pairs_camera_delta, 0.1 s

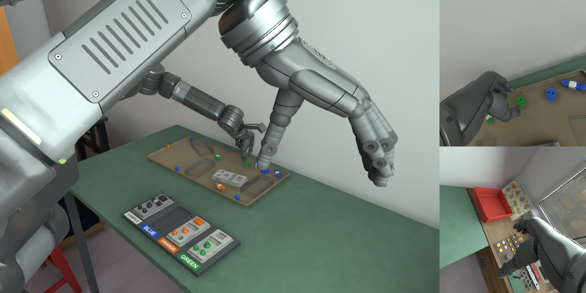R 106 17 380, 3 90 44, 99 4 -14, 96, tips 15 -12 123, 21 106 124, 4 106 125, -13 107 122, -28 104 102. L 103 35 1297, 5 87 48, -42 46 -78, 21, tips 15 -22 124, 15 -72 126, 6 -44 74, -10 -40 66, -21 -39 59. Base. Camera 661, -3 -89 -45

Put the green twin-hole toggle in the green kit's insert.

R: position x=+0 y=+0 z=+0 | L: position x=+0 y=+11 z=+6 rotation rx=+0.0 ry=+0.4 rz=+0.3 grip=+1 thumb thumb_x=+0 thumb_y=+0 thumb_z=+0 index index_x=+0 index_y=+0 index_z=+0 middle middle_x=+0 middle_y=+0 middle_z=+0 ring ring_x=+0 ring_y=+0 ring_z=+0 little little_x=+0 little_y=+0 little_z=+0 | base forward=+0 left=+0 turn_left=+0.0
